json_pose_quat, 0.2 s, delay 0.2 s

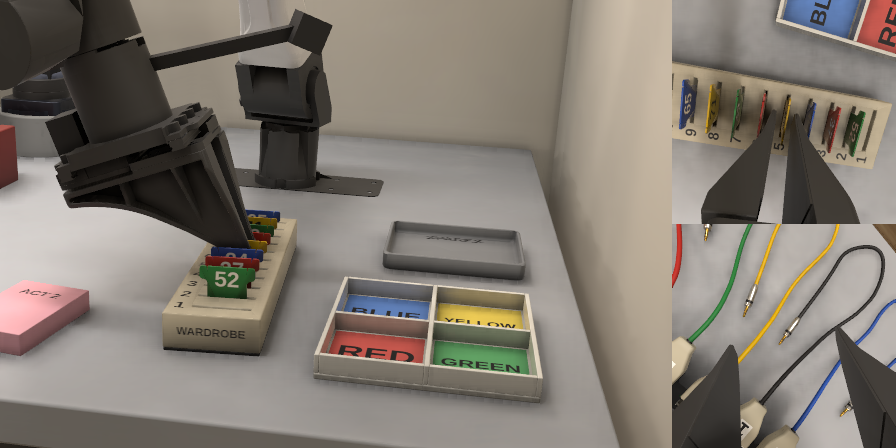R 319 -318 854, 53 23 -81, 76 -56 34, 75. L 390 331 794, -5 34 -94, 100 7 -3, 13. Camera 949 472 984, -95 -13 -30, -15 99 4
{"right": {"position": [0.319, -0.318, 0.854], "rotation": [0.033, 0.830, 0.467, 0.303], "gripper": 0.075}, "left": {"position": [0.390, 0.331, 0.794], "rotation": [0.138, -0.672, -0.720, -0.107], "gripper": 0.013}}

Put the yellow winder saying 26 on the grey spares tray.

{"left": {"position": [0.392, 0.331, 0.789], "rotation": [0.141, -0.672, -0.719, -0.106]}}
